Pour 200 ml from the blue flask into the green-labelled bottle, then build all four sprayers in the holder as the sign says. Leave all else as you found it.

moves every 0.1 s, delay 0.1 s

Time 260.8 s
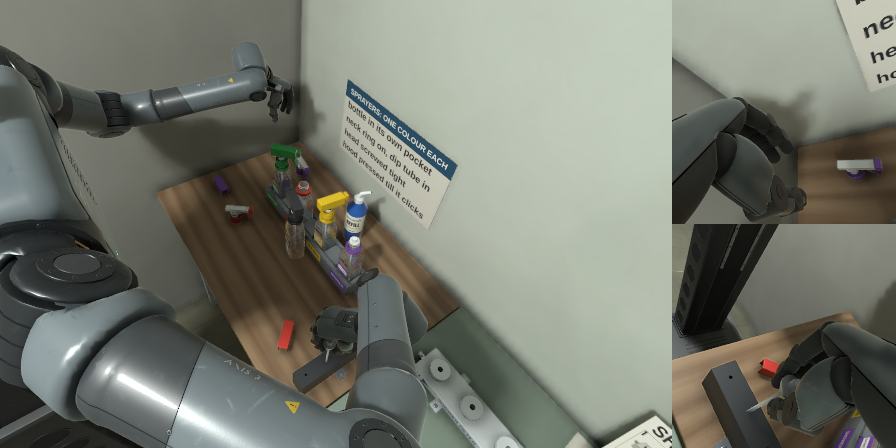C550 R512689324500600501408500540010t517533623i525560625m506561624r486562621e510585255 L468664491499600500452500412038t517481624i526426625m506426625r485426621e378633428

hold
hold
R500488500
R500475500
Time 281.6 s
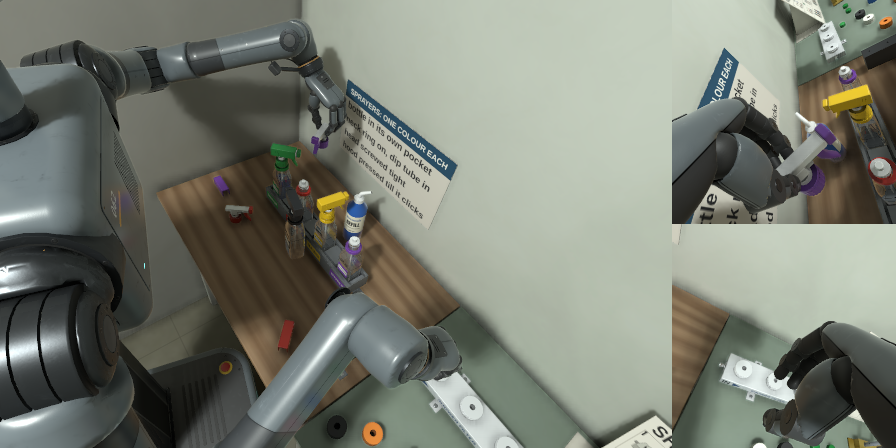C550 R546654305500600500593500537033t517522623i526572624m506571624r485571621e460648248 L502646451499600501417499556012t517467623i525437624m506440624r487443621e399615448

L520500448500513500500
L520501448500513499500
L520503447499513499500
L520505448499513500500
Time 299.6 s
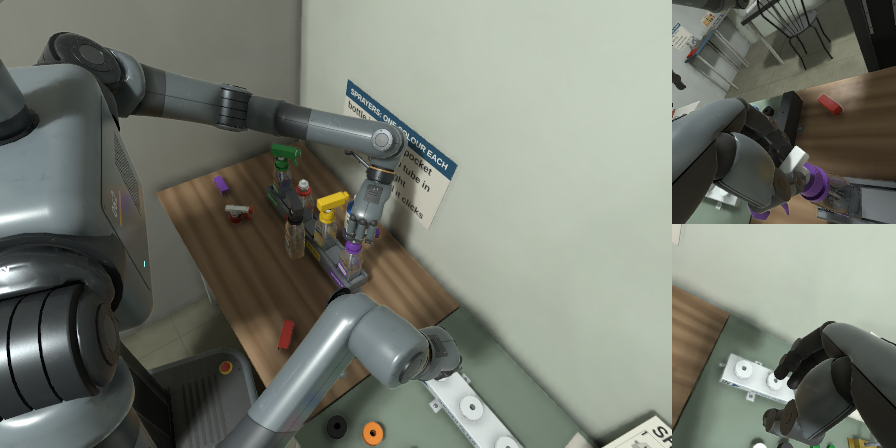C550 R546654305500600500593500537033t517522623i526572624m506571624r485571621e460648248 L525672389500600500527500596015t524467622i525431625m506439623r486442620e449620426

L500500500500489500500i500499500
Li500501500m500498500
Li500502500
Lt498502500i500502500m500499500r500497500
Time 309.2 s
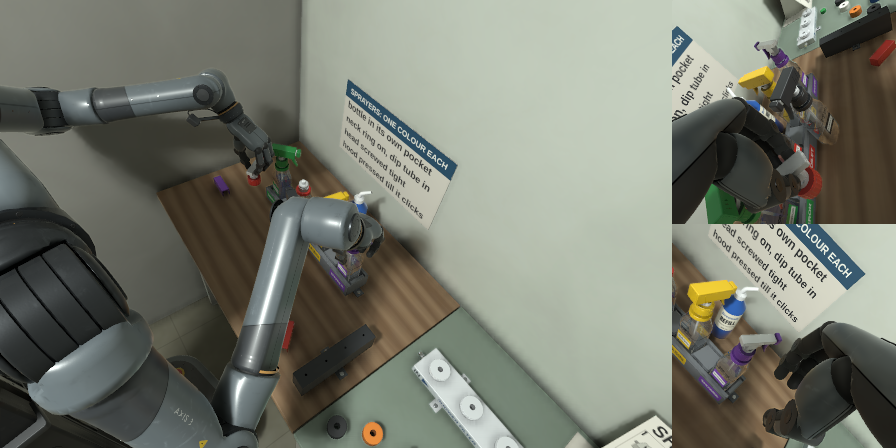C550 R519654361500600500564500577033t517522623i526572624m506571624r485571621e471648270 L457670437500600500407500536012t517467623i525438625m506439624r486441621e352628419

L521489500500480500500
L521490499500481500500
L521490499500481500500
L521491499500481500500
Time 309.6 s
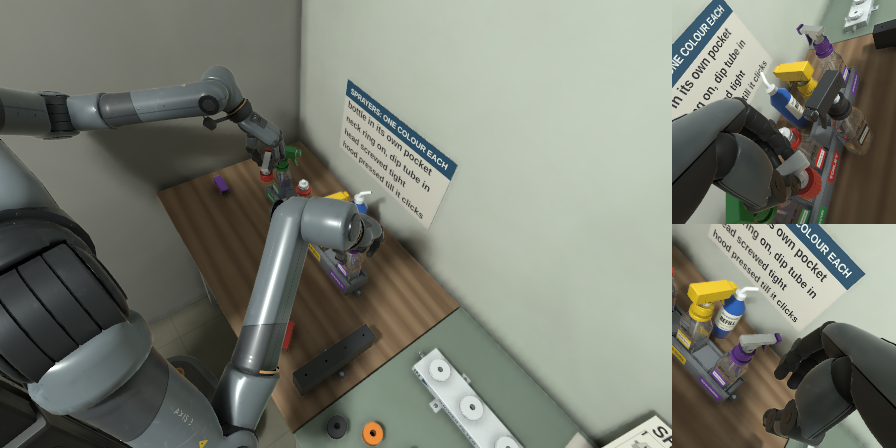C550 R519654361500600500564500577033t517522623i526572624m506571624r485571621e471648269 L466666436499600500400500508012t517467623i525438625m506439624r486441621e357629418

L521492499500481500500
L521491500501481500500
L521491500501480500500
L521493499500481500500
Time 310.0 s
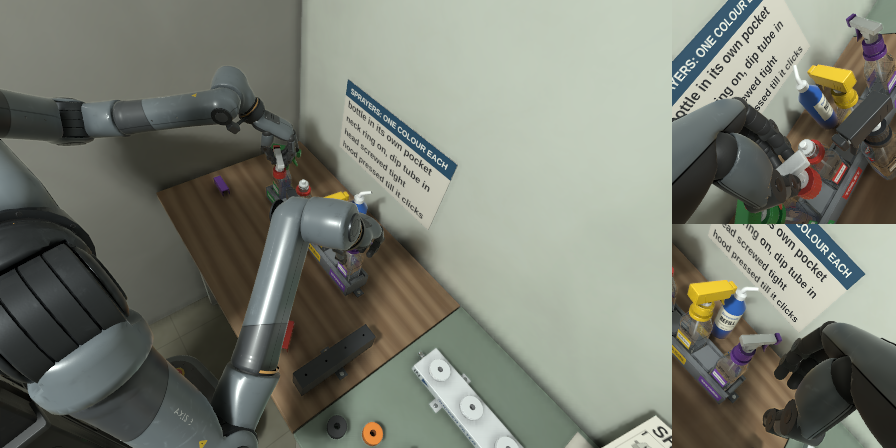C550 R519654361500600500564500577033t517522623i526572624m506571624r485571621e471648269 L475662436499600500402499480012t517467623i525438625m506439624r486441621e365631416

L522494499500481499500
L522495499501481500500
L521499499501481500500
L519505499500482500500
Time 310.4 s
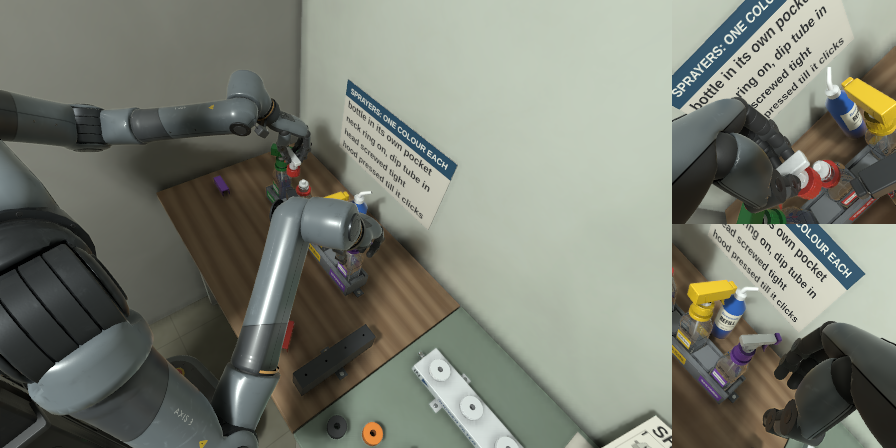C550 R519654361500600500564500577033t517522623i526572624m506571624r485571621e471648269 L484659436499600500412499452012t517467623i525438625m506439624r486441621e376631413

L512513499500488500500
L505516500501494500500
L500512501
Le498500502
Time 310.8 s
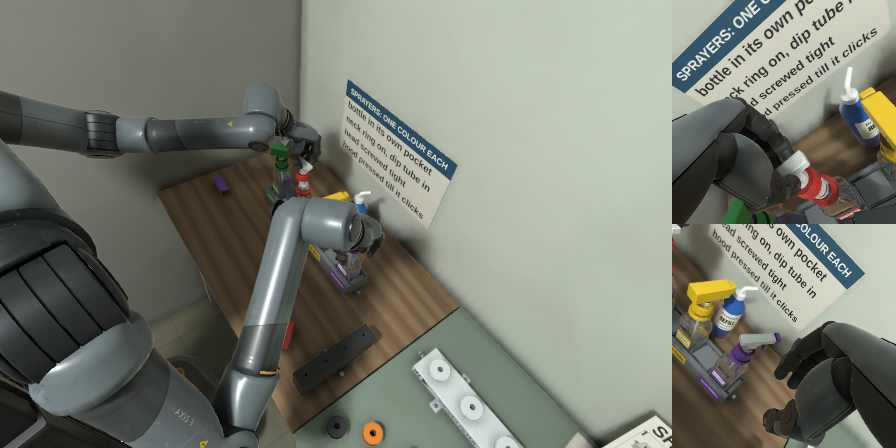C550 R519654361500600500564500577033t517522623i526572624m506571624r485571621e471648269 L490664436499600500423499437012t517467623i525438625m506439624r486441621e383632409

hold
hold
L500499499
hold
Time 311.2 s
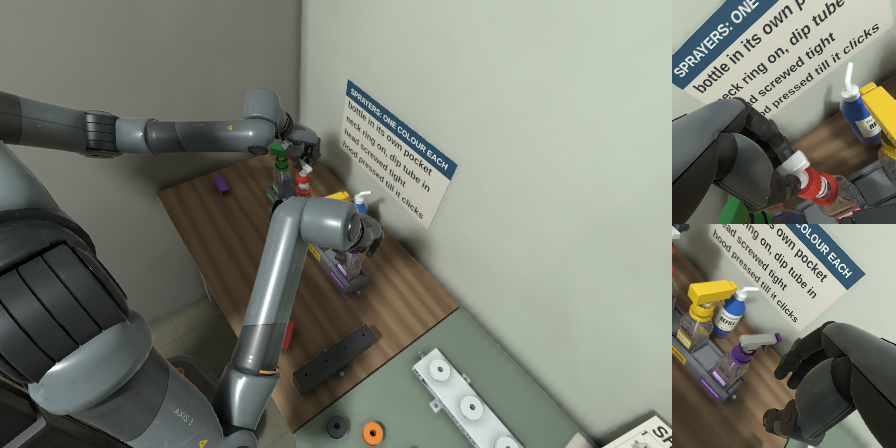C550 R519654361500600500564500577033t517522623i526572624m506571624r485571621e471648270 L490665436499600501423500436012t517467623i525438625m506439624r486441621e383632409

L499501500499500499500
L500502500499500497500
L500503500
L500505500
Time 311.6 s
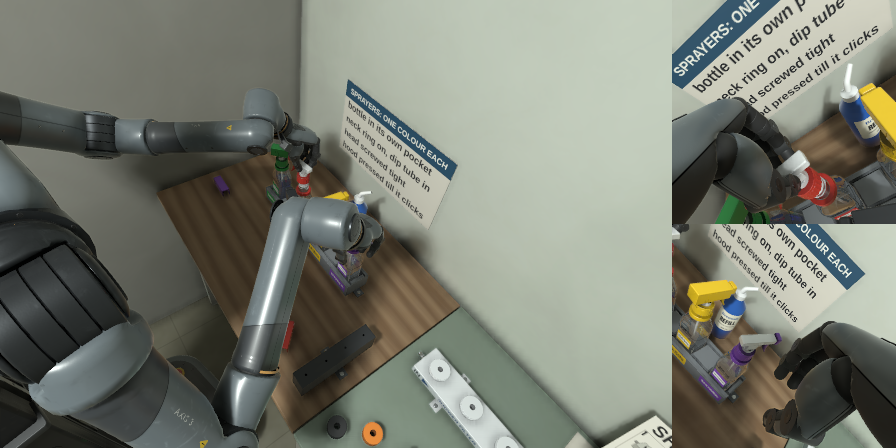C550 R519654361500600500564500577033t517522623i526572624m506571624r485571621e471648270 L490665436501600500423501436012t517467623i525438625m506439624r486441621e382633409

L500506500
L500506500
L500505500
L500503500
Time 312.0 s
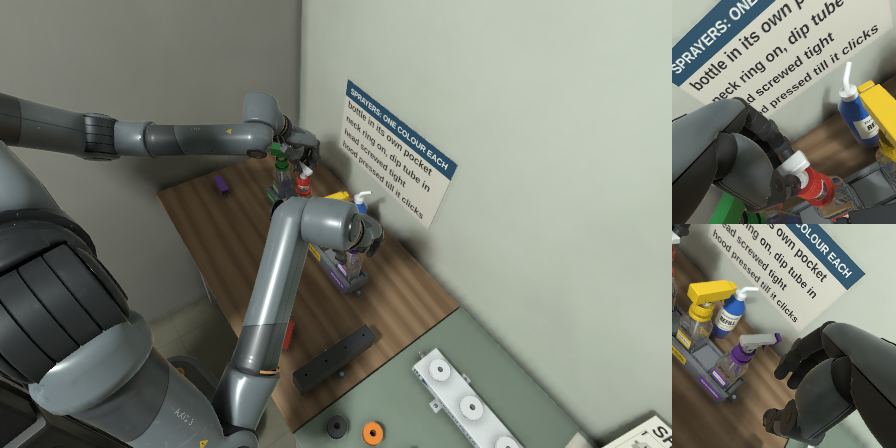C550 R519654361500600500564500577033t517522623i526572624m506571624r485571621e471648270 L490667436502600500423501436012t517467623i525438625m506439624r486441621e381633408

L500502500
L500502500
L500503500
L500503500
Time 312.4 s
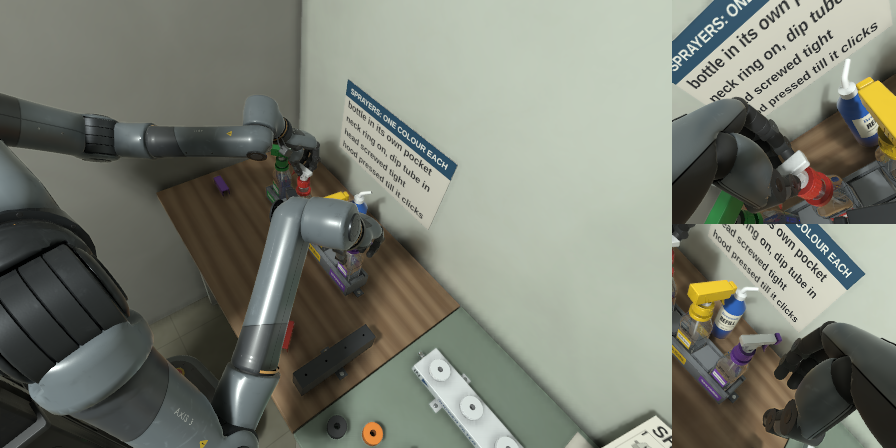C550 R519654361500600500564500577033t517522623i526572624m506571624r485571621e471648270 L490669436502600500423501436012t517467623i525438625m506439624r486441621e381634408

L499502500
L499502500
L500503500
L500504500
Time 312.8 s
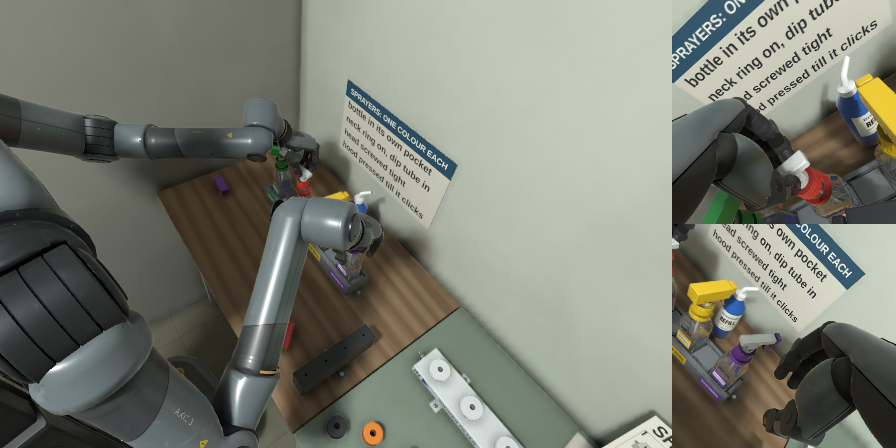C550 R519654361500600500564500577033t517522623i526572624m506571624r485571621e471648270 L490670436502600500423501436012t517467623i525438625m506439624r486441621e381634408

L500504499
hold
L500500500
hold
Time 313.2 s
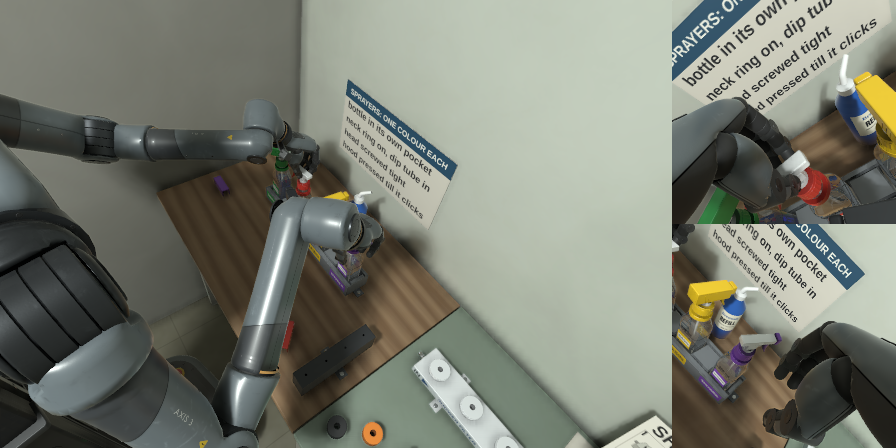C550 R519654361500600500564500577033t517522623i526572624m506571624r485571621e471648270 L490671436502600500423502436012t517467623i525438625m506439624r486442621e381634408

hold
hold
hold
hold
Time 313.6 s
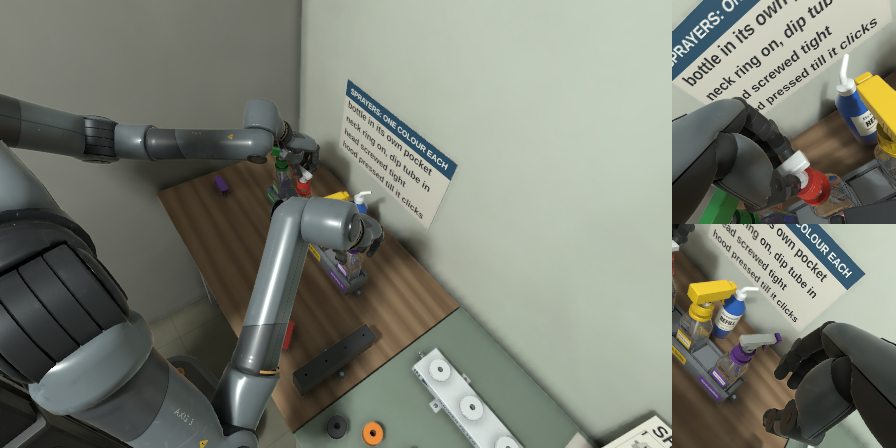C550 R519654361500600500564500577033t517522623i526572624m506571624r485571621e471648270 L490671436502600500423501436012t517467623i525438625m506439624r486441621e381634408

hold
L500500500500510500500
L500501500500523500500
L499501501501530499500
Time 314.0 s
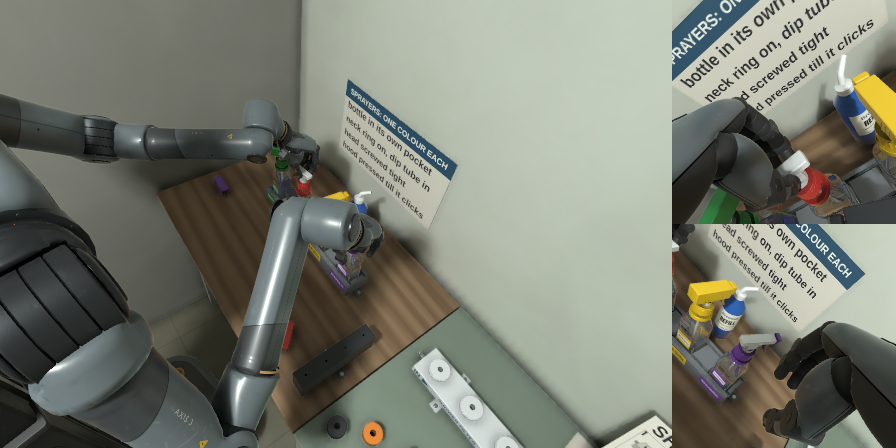C550 R519654361500600500564500577033t517522623i526572624m506571624r485571621e471648270 L490671436502600500419501441012t517467623i525438625m506439624r486442621e381634408

L499501501501531499500
L499501501500531500500
L500501501500530500500
L500501500500520500500
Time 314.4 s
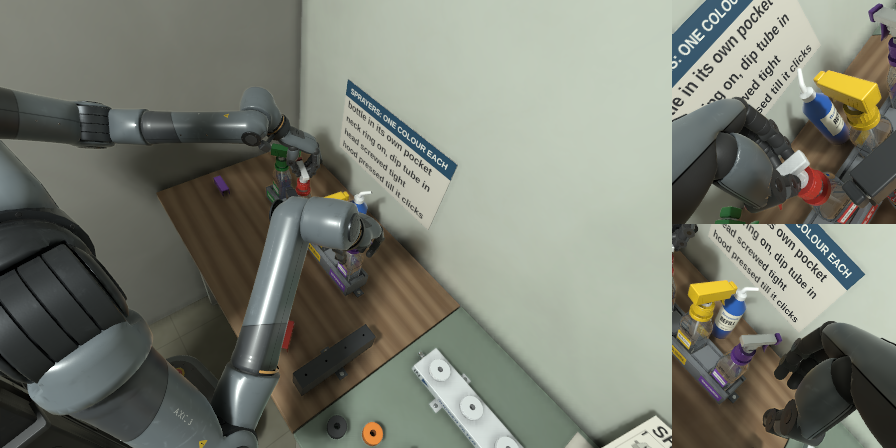C550 R519654361500600500564500577033t517522623i526572624m506571624r485571621e471648270 L490671436502600500402502482012t517467623i525438625m506439624r486442621e378629414

L500501500500508500500
hold
hold
Lt501488496i499508497m500503499r500501499
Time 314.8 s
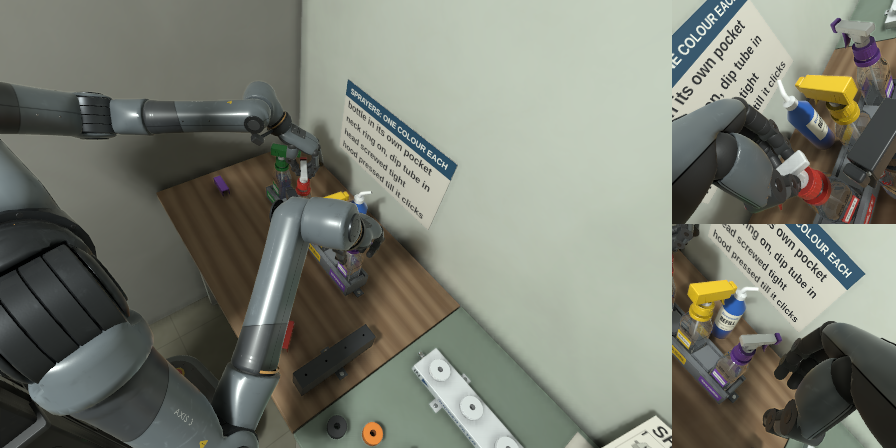C550 R519654361500600500564500577033t517522623i526572624m506571624r485571621e471648270 L490671436502600500400502501012t517467623i525438625m506439624r486442621e378626417

Lt500498500i500501500m500501500r500501500
Lt500501500i500499500m500499500r500499500
Lt500501500i500498500m500498500r500499500
Lt500501500i500498500m500497500r500498500
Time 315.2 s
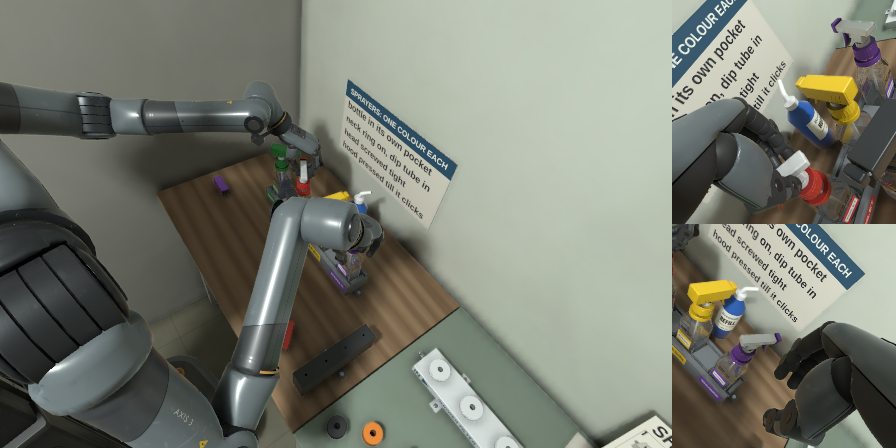C550 R519654361500600500564500577033t517522623i526572624m506571624r485571621e471648270 L490671436502600500400502500015t517469624i525437625m506439624r486441621e378626417

Lt500502500i500497500m500497500r500497500
Lt500506500i500495500m500495500r499492500
hold
L500499500t500503500i500498500m500497500
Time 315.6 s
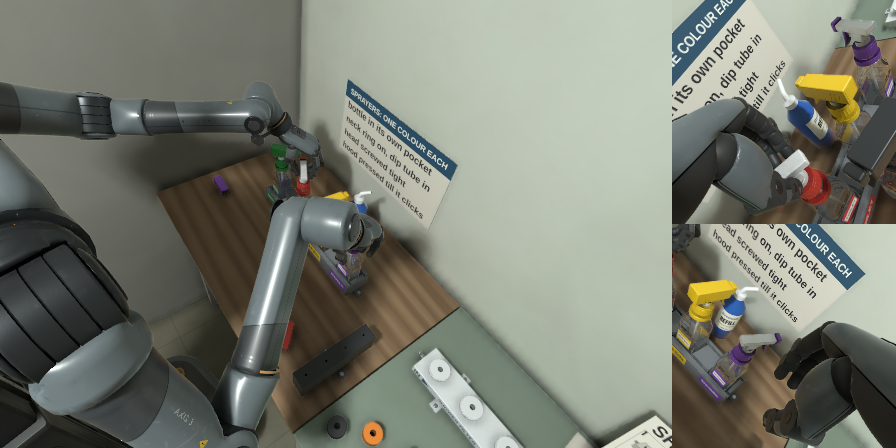C550 R519654361500600500564500577033t517522623i526572624m506571624r485571621e471648270 L490671436502600500400502500021t517472624i525433625m506435624r486437621e378626416

Lr500498500
Lm500499500
hold
hold
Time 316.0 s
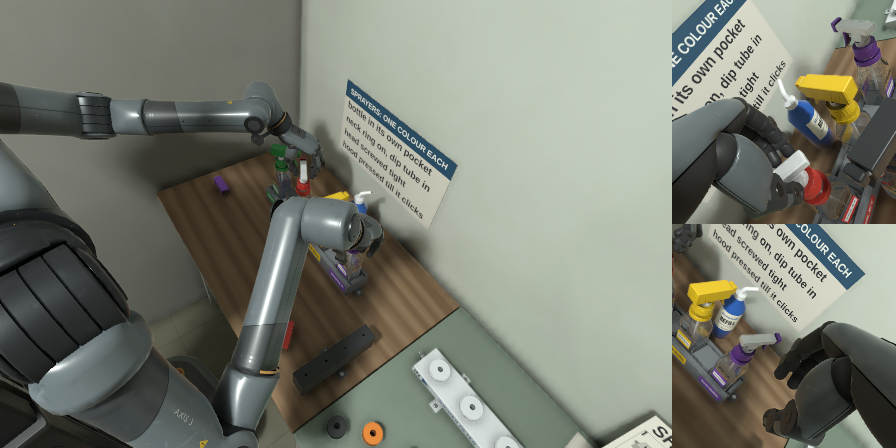C550 R519654361500600500564500577033t517522623i526572624m506571624r485571621e471648270 L490671436502600500400502500027t517475624i525431625m506432624r486432621e378626416

L498499501500500496500t500504500i500496500m500496500r500496500
L496497503500501492500t500508500i501493500m500492500r499492500
L494497505500501489500
L494496505500500487500m500496500
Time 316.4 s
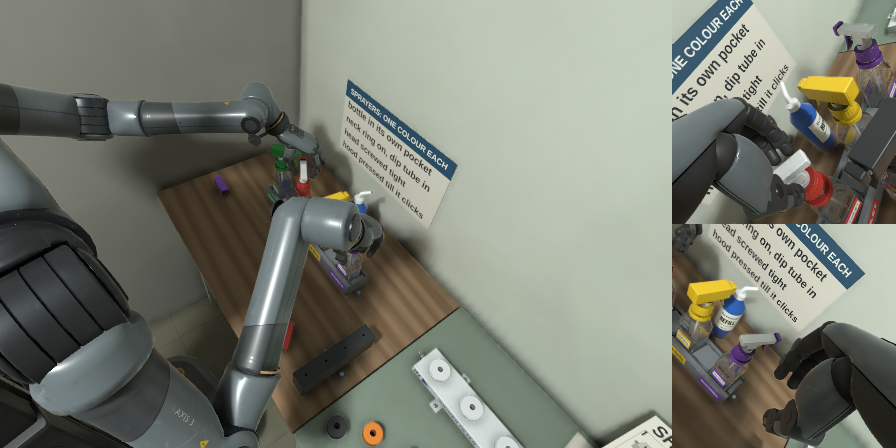C550 R519654361500600500564500577033t517522623i526572624m506571624r485571621e471648270 L489671436508600500400508501034t517478624i526428625m506428624r485428621e375627416

L494497505500500487500
L494497505500500488500
L494497504500500488500
L494498505500500487500
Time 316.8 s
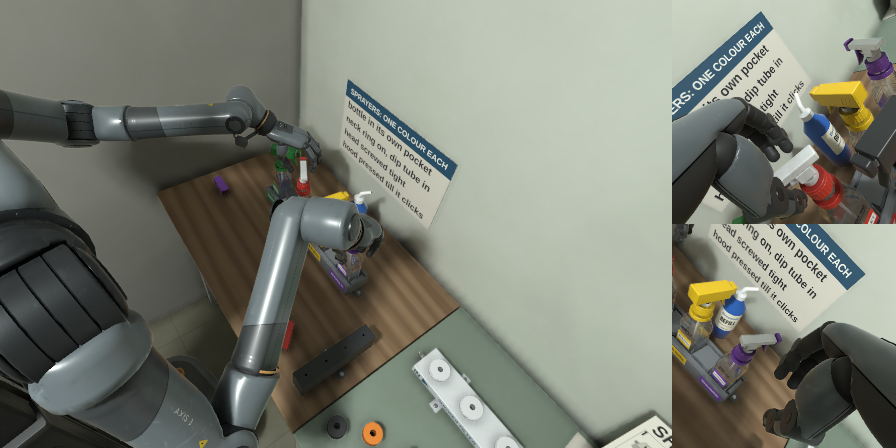C550 R519654361500600500564500577033t517522623i526572624m506571624r485571621e471648270 L487669439526596500404526501042t517483624i526424625m506424624r485424621e367632415

L498498509500499489500
L504499514500497492500
L516499517500494496500
L527500516500492499500
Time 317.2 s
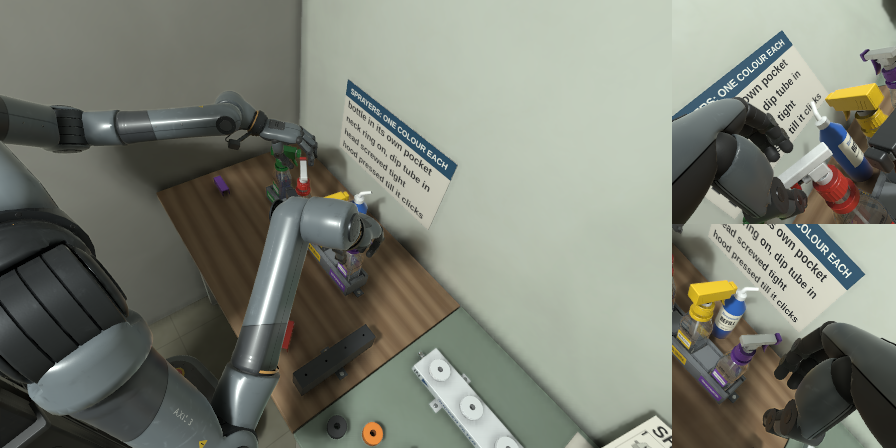C550 R519654361500600500564500577033t517522623i526572624m506571624r485571621e471648270 L487668442541591500409541499042t517483624i526424625m506424624r485424621e362634413

L533500507501492500500
L534501496501492500500
L530500483500491500500
L523500473500491500500t500499500
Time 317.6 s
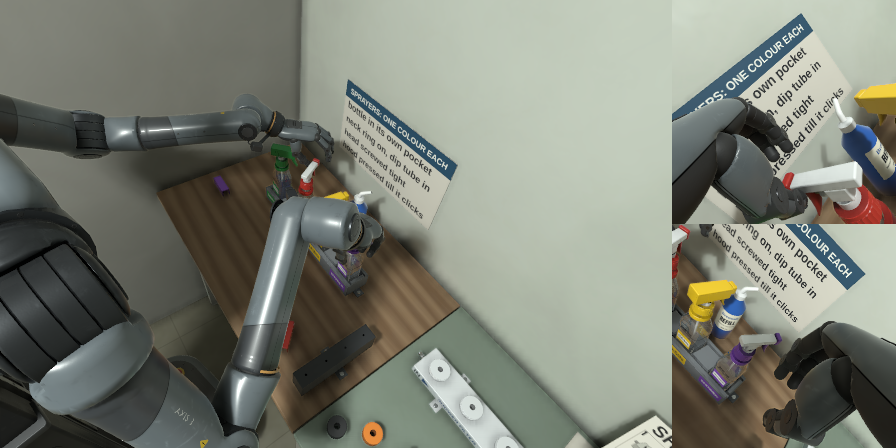C550 R519654361500600500564500577033t517522623i526572624m506571624r485571621e471648270 L500668446542591505410542489042t517483624i526424625m506424624r485424621e375635410

L511501466500491500500t500499500
L499500464501491500500e495521472
L485500469501490500500e481519482
L475501476500491500500e474518484
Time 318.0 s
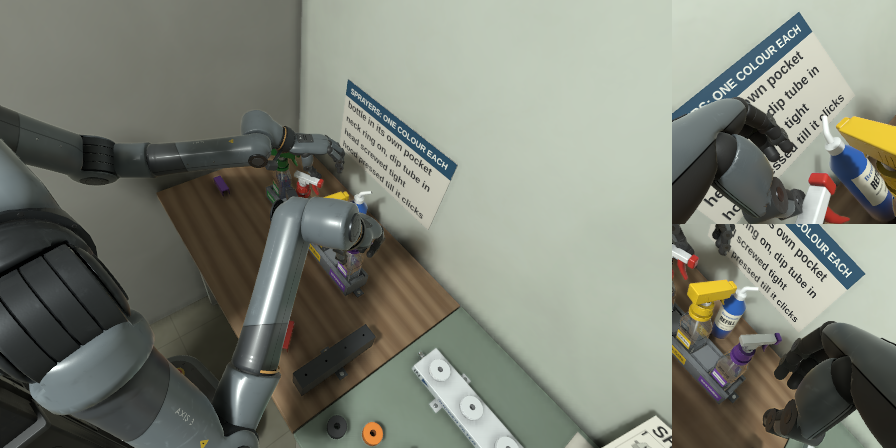C550 R519654361500600500564500577033t517522623i526572624m506571624r485571621e471648270 L505668434540591511412542477041t516482623i526424625m506424624r485424621e380642398

L468502488500491500500e472517482
L466501498500491500500
L468501510500492500500t500502500
L473501520500492500500
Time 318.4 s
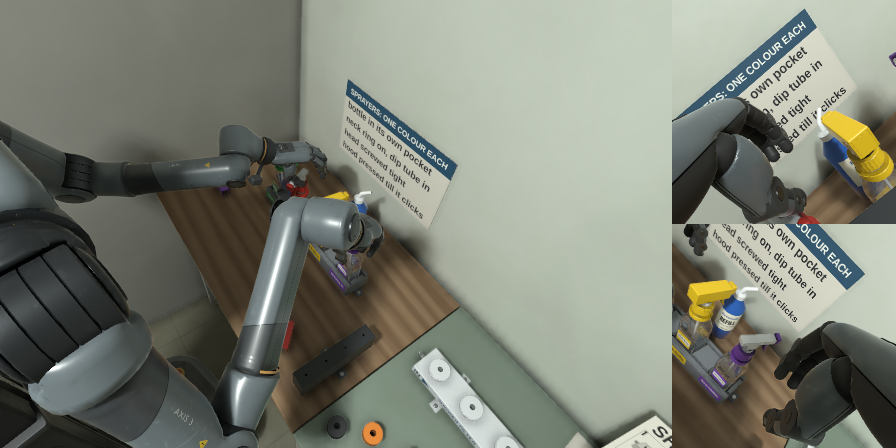C550 R519654361500600500564500577033t517522623i526572624m506571624r485571621e471648270 L493668428539591517416542466040t517481623i526424625m506424624r485424621e369649391

L482502529500492500500
L491501533500492500500t500502500
L503501534500492500500
L514500531500492500500
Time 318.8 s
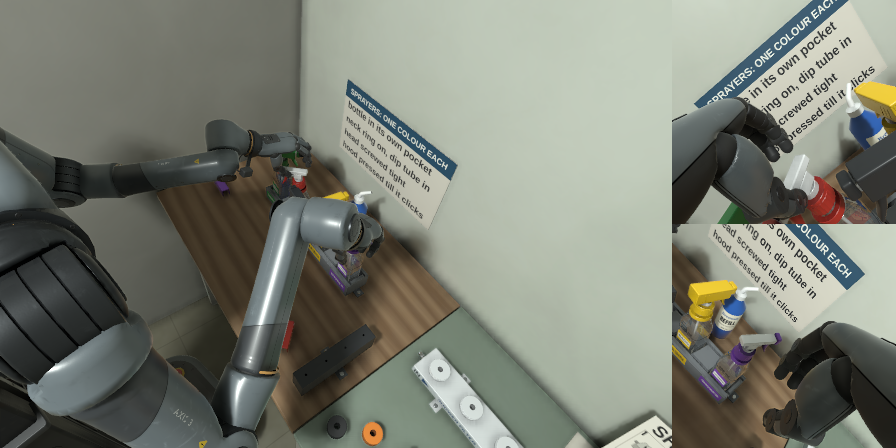C550 R519654361500600500564500577033t517522623i526572624m506571624r485571621e471648270 L484669439537591521421542456042t517483623i526424625m506424624r485424621e365650390

L524500523500492500500t499500500e529488511
L531500513500491500500t500499500e531484515
L534500501500491500500t500498500e531484511
L532500489500491500500e530487505
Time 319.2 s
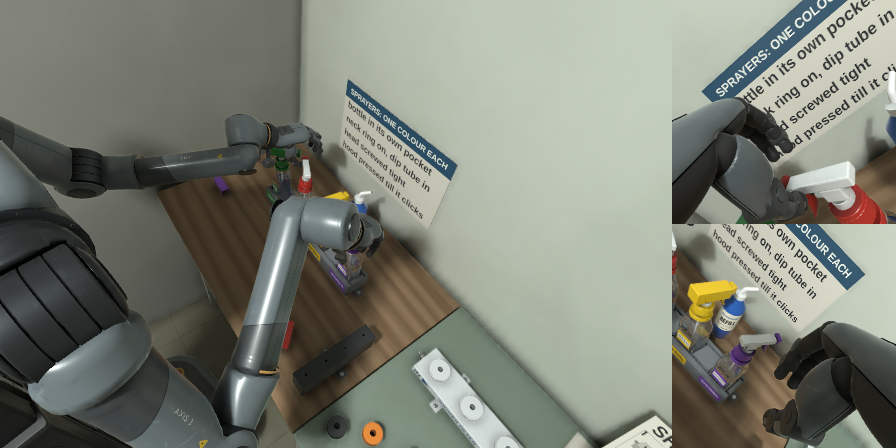C550 R519654361500600500564500577033t517522623i526572624m506571624r485571621e471648270 L493669450534591525427542446044t516484623i526424625m506424624r485424621e376645395

L525499478501491500500t500497500e522490501
L516499470501491500500e513494499
L505496469500492500500e504497502
L496494473499493500500t502501500e497498506
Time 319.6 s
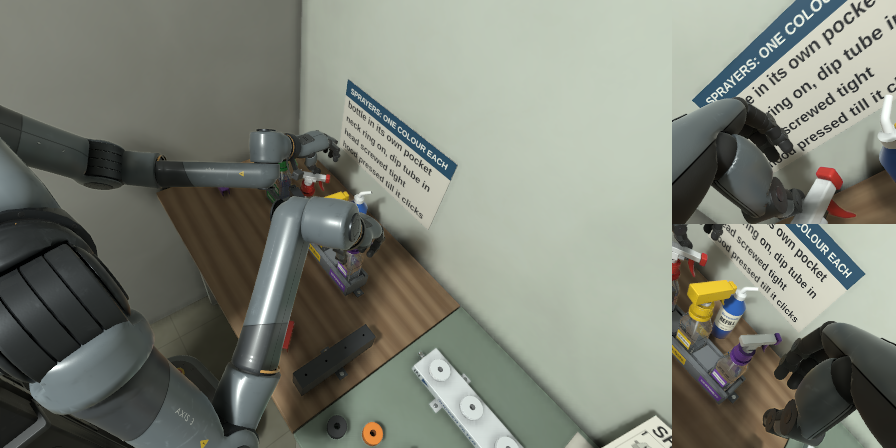C550 R519654361500600500564500577033t517522623i526572624m506571624r485571621e471648270 L504669442530591530435542437040t516481623i526424625m506424624r485424621e386641396

L493488486497496503500t501501500e497493513
L494486497493499506500e501488517
L492489502491500508500t500501500e502489514
L489494503490500509500
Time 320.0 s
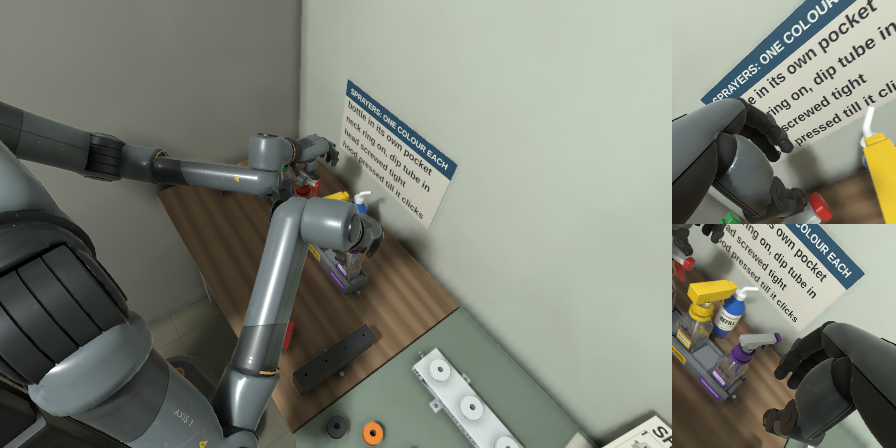C550 R519654361500600500564500577033t517522623i526572624m506571624r485571621e471648270 L502665435524593527438537431041t517482623i526424625m506424624r485424621e386638400

L486498503490500509500
L486500502491501508500
L485502502491501508500
L485502502491500509500t500498500i500504500m500503500r500503500
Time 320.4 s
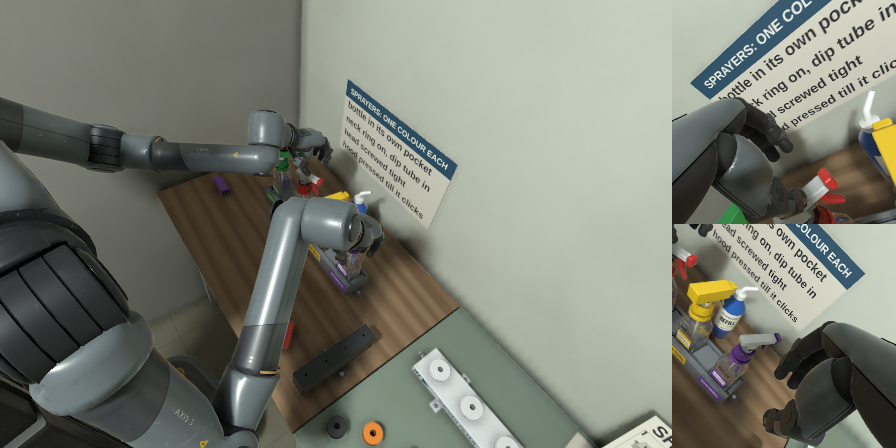C550 R519654361500600500564500577033t517522623i526572624m506571624r485571621e471648270 L496664435512598514434518427041t517482623i526424625m506424624r485424621e385636403

L487503502491500508500t500495500i499506500m500505500r500505500
L490502502493500506500m500505500
L494501501496500504500t499500500i500501500m500500501r500504500
Lt500495499i500504499m500501500r500502500
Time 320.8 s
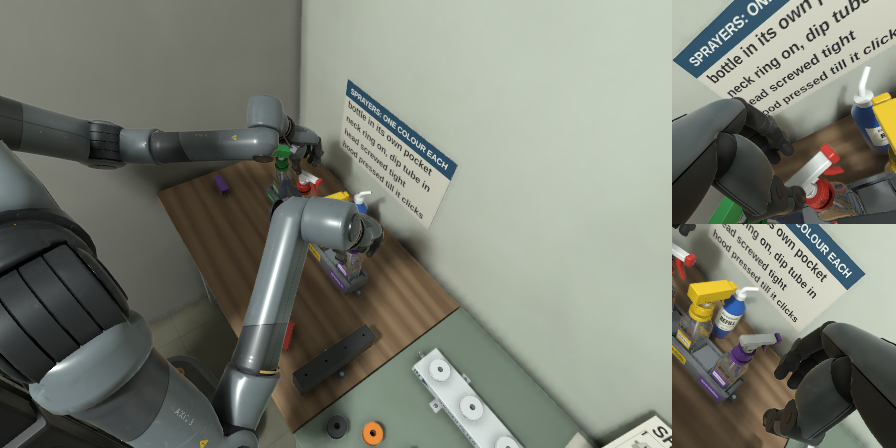C550 R519654361500600500564500577033t517522623i526572624m506571624r485571621e471648270 L490665436501600501433502426033t517478623i526430625m506428624r485428621e385635405

Lt500499500i500500499m500502500
L500500500t501496499i500503499
Lt501490498i500505499m500504499
Lt500498500i500500501m500501499
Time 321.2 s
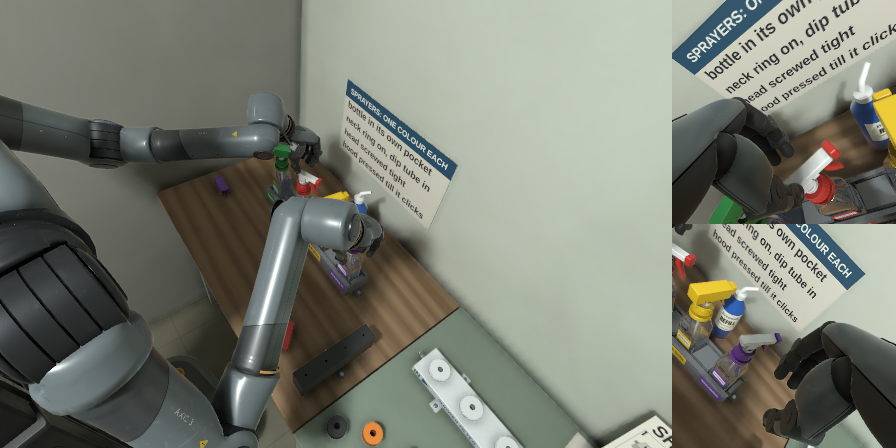C550 R519654361500600500564500577033t517522623i526572624m506571624r485571621e471648270 L490665436500600500433500426029t517476623i526431624m506430625r485430621e386635405

Lt499503501i500497501m500499500
hold
hold
hold
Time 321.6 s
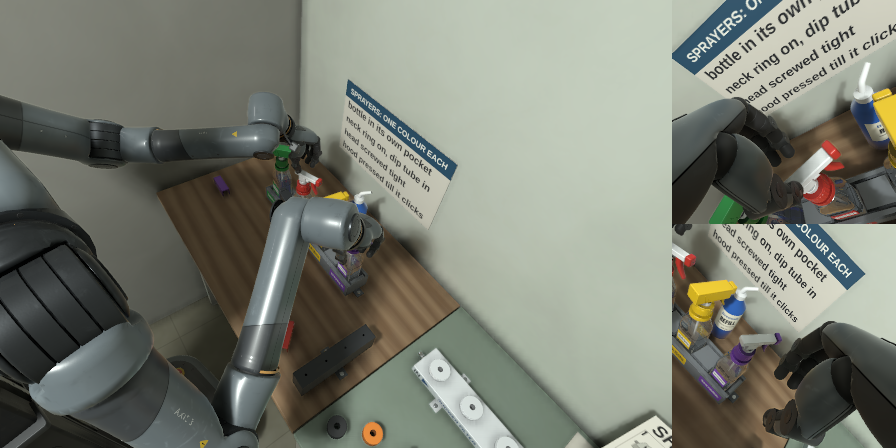C550 R519654361500600500564500577033t517522623i526572624m506571624r485571621e471648270 L490665436500600500433500426028t517475623i526431625m506430624r485430621e386635405

hold
hold
L498503501500498500500
L497507502500495500500
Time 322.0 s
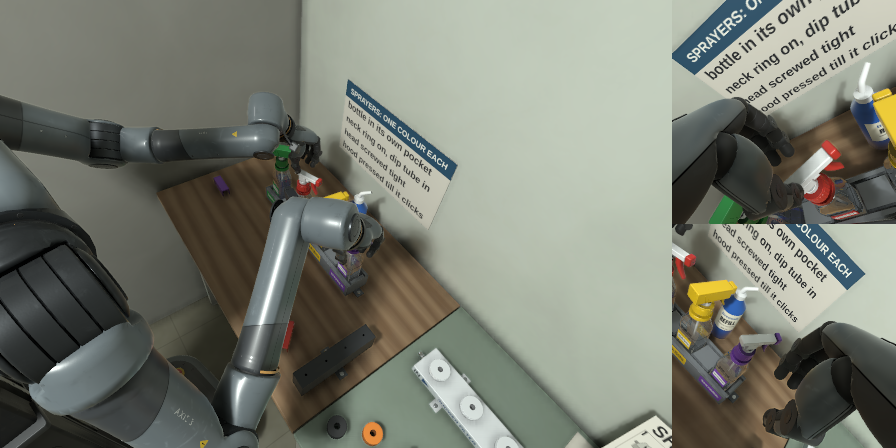C550 R519654361500600500564500577033t517522623i526572624m506571624r485571621e471648270 L490665436500600500433500426029t517476623i526430625m506430624r485430621e386635405

L496511502501494500500
L496512502501494500500t500498500i500503500m500503500r500502500
L497513502500496500500t501496500m500501500r500503500
L499512501t501485497i499508498m500504499
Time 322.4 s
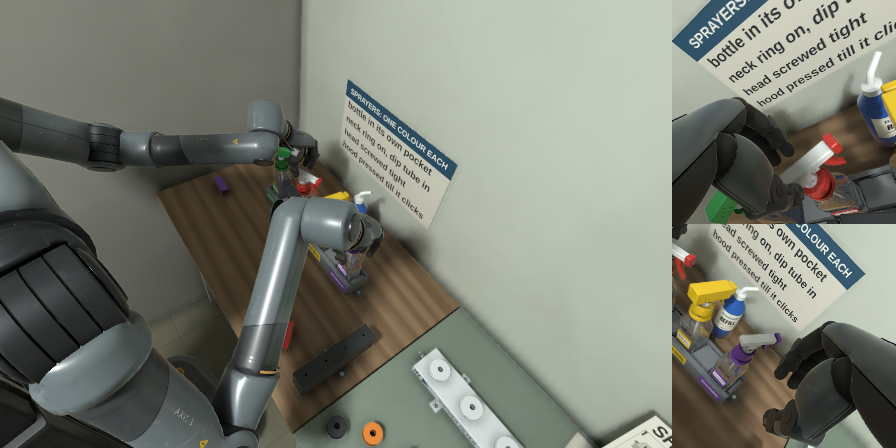C550 R519654361500600500564500577033t517522623i526572624m506571624r485571621e471648270 L488669437500600501439500421028t517476623i526431625m506430624r485430621e385636403

L500507500t500497500i500503500m500501500
Lt500503500i500499500
Lt500507502i500497501
Lt500503501i500498500m500504500r500504500
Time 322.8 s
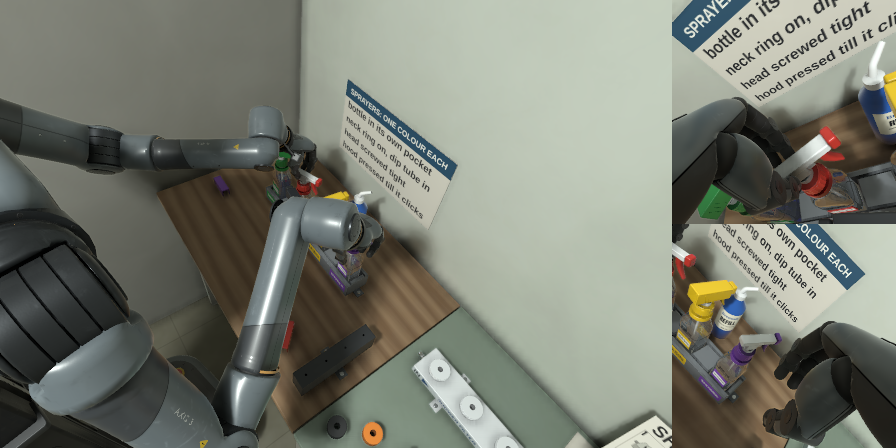C550 R519654361500600500564500577033t517522623i526572624m506571624r485571621e471648270 L488672437500600500440500420020t517470623i525435624m506433624r486433621e385637403

L500500500t500501500m500505500
Lm500505500r500505500
Lm500505500r500505500
Lm500505500r500505500
